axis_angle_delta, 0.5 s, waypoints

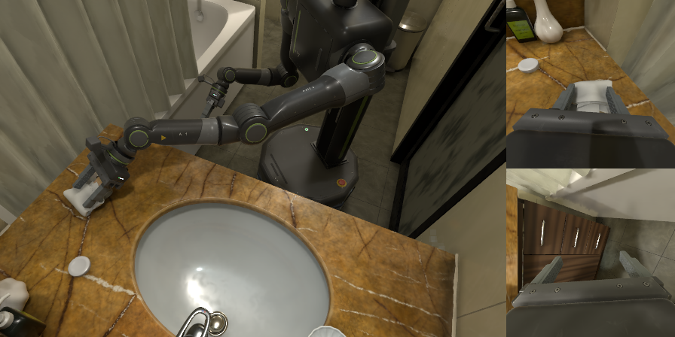R 493 -150 569, 67 47 -57, -19 -63 -75, 110. L 898 256 834, 82 24 -53, 28 -96 0, 60. Camera 679 778 1527, -25 -53 -81, -93 37 4

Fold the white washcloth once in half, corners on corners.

right position: 0.0 0.0 0.0; rotation: -0.04 0.99 0.16 0.5
left position: -2.4 -3.4 5.0; rotation: 0.01 -0.27 -0.96 1.0; gripper: 5.5
